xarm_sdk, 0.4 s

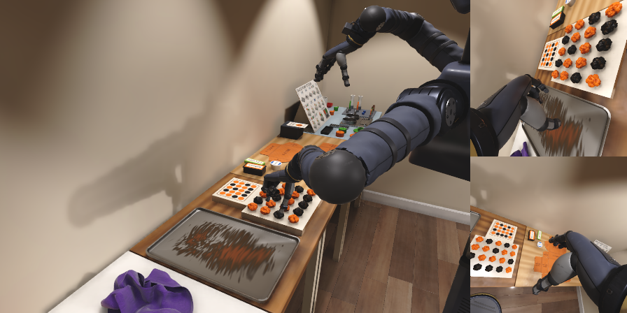R 439 36 476, 0 0 -100, 100 0 0, 96, tips 15 -12 123, 21 106 124, 4 106 125, -13 107 122, -28 104 102. L 392 344 134, 8 27 -96, -96 29 0, 44, tips 14 -6 124, 15 -88 126, 7 -44 74, -10 -40 66, -21 -39 59. Base. Camera -187 1017 673, 69 -60 -40, -66 -75 1
right.set_servo_cartesian([439.5, 35.5, 476.2, -180.0, 0.0, 90.0])
right.set_gripper_position(850)
right.move_thumb(14.9, -12.0, 123.1)
right.move_index(21.1, 105.6, 124.2)
right.move_middle(3.9, 106.3, 125.3)
right.move_ring(-12.5, 106.7, 121.6)
right.move_little(-28.1, 104.4, 102.2)
left.set_servo_cartesian([391.6, 343.9, 133.9, 180.0, 16.2, -107.0])
left.set_gripper_position(393)
left.move_thumb(14.4, -6.5, 124.4)
left.move_index(14.7, -87.7, 125.7)
left.move_middle(6.7, -44.0, 74.3)
left.move_ring(-10.0, -40.2, 65.8)
left.move_little(-21.4, -39.1, 59.4)
base.move(0.0, 0.0, 0.0)

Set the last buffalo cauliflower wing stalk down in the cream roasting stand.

right.set_servo_cartesian([439.7, 34.3, 476.2, -180.0, 0.0, 90.0])
left.set_servo_cartesian([381.4, 365.2, 139.5, 179.8, 15.1, -107.2])
left.set_gripper_position(440)
left.move_thumb(14.5, -2.7, 124.3)
left.move_index(14.8, -90.9, 125.5)
left.move_middle(6.7, -44.0, 74.4)
left.move_ring(-10.0, -40.7, 65.2)
left.move_little(-20.8, -39.3, 58.7)
base.move(-0.2, 0.0, 0.0)
